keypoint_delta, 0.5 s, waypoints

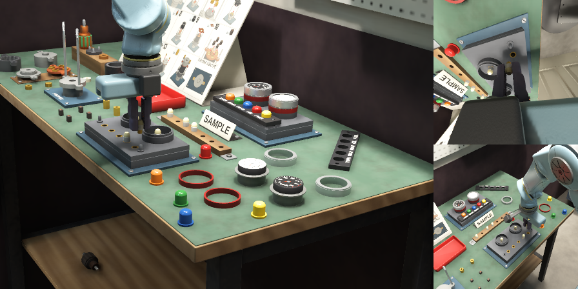R -117 421 1188, 0 100 0, -88 0 -48, 10. Camera 496, 1 36 93, 100 -3 0

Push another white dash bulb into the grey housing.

R490515497491499496510500503
